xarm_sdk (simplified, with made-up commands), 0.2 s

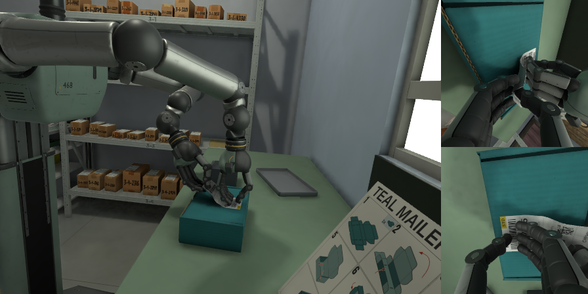R 621 5 893, 6 0 -100, -100 -1 -6, 6, tips 0 -13 145, 23 11 146, 0 11 146, -23 11 146. L 528 9 917, 63 -31 -71, 70 -15 70, 0, tips 0 9 145, 23 -1 145, 0 -7 148, -23 -4 147. Base. Camera 695 -742 1218, -16 96 -23, 98 18 7
right.set_servo_cartesian([620.8, 4.6, 892.8, -176.8, -0.2, -89.3])
right.set_gripper_position(43)
right.move_thumb(0.0, -13.3, 144.8)
right.move_index(23.0, 11.2, 146.3)
right.move_middle(0.0, 10.7, 146.1)
right.move_ring(-23.0, 11.2, 146.1)
left.set_servo_cartesian([527.6, 9.2, 916.8, 135.4, 7.0, 70.9])
left.set_gripper_position(0)
left.move_thumb(0.0, 8.9, 144.7)
left.move_index(23.0, -1.3, 145.0)
left.move_middle(0.0, -7.2, 147.5)
left.move_ring(-23.0, -4.5, 147.4)
base.move(0.0, 0.0, 0.0)

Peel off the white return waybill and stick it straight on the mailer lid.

right.set_servo_cartesian([620.2, 4.3, 883.2, -177.0, -0.2, -89.2])
right.set_gripper_position(54)
right.move_thumb(0.0, -13.2, 145.2)
right.move_index(23.0, 12.1, 147.2)
right.move_middle(0.0, 12.0, 147.0)
right.move_ring(-23.0, 11.8, 146.4)
left.set_servo_cartesian([528.3, 9.2, 916.5, 135.5, 7.0, 70.9])
left.set_gripper_position(47)
left.move_thumb(0.0, 13.9, 144.7)
left.move_index(23.0, -7.3, 146.0)
left.move_middle(0.0, -13.2, 147.5)
left.move_ring(-23.0, -9.4, 147.4)
base.move(0.0, -0.1, 0.0)
